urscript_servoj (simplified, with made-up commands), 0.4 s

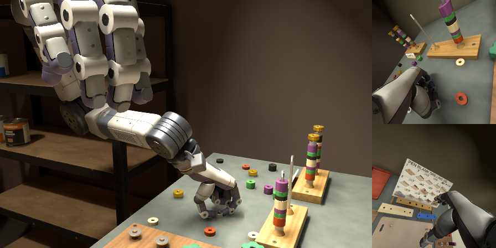R joints 79 6 -67 80 -140 94 -118, 633 53 356, 0 0 -100, 100 0 0, 96, tips 15 -12 123, 21 106 124, 4 106 125, -13 107 122, -28 104 102. L joints -8 22 4 100 -12 -80 70, 421 452 -3, 0 0 -100, -37 -93 0, 4, tips 18 -33 106, 18 -59 108, 6 -44 65, -10 -40 59, -21 -40 53. Torso joints 855. Camera 870 -72 387, -70 67 -25, 69 72 0
right: servoj([1.3782, 0.0972, -1.1623, 1.3998, -2.4416, 1.6412, -2.0538])
right: rq_move(0)
right: set_thumb([0.015, -0.012, 0.123])
right: set_index([0.021, 0.106, 0.124])
right: set_middle([0.004, 0.106, 0.125])
right: set_ring([-0.013, 0.107, 0.122])
right: set_little([-0.028, 0.104, 0.102])
left: servoj([-0.1353, 0.3790, 0.0778, 1.7510, -0.2154, -1.3916, 1.2269])
left: rq_move(245)
left: set_thumb([0.018, -0.033, 0.106])
left: set_index([0.018, -0.059, 0.108])
left: set_middle([0.006, -0.044, 0.065])
left: set_ring([-0.010, -0.040, 0.059])
left: set_little([-0.021, -0.040, 0.053])
set_torso([0.855])

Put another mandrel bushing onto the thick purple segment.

right: servoj([1.3781, 0.0969, -1.1624, 1.3981, -2.4415, 1.6402, -2.0546])
left: servoj([-0.0629, 0.3984, 0.0917, 1.8195, -0.1855, -1.5184, 1.1625])
left: rq_move(254)
left: set_thumb([0.018, -0.037, 0.105])
left: set_index([0.019, -0.055, 0.106])
left: set_middle([0.006, -0.045, 0.062])
left: set_ring([-0.011, -0.042, 0.056])
left: set_little([-0.021, -0.041, 0.052])
